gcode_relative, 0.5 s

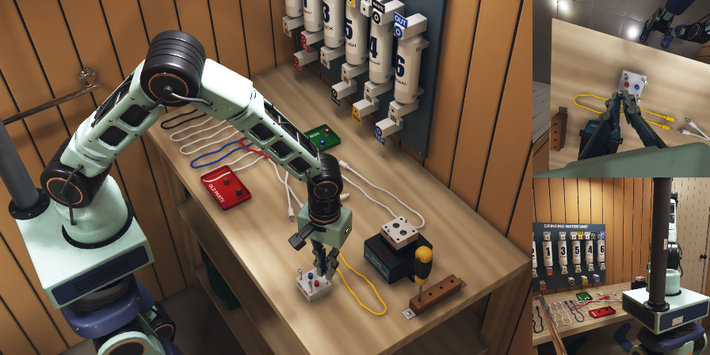R 414 -281 930, 0 0 -100, -50 87 0, 7. Base. Camera -32 -977 2037, 31 64 -70, 86 -50 -9

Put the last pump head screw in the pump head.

G91 G1 X0.8 Y-0.6 Z-6.6 A0.4 B-0.3 C0.0 S19.6
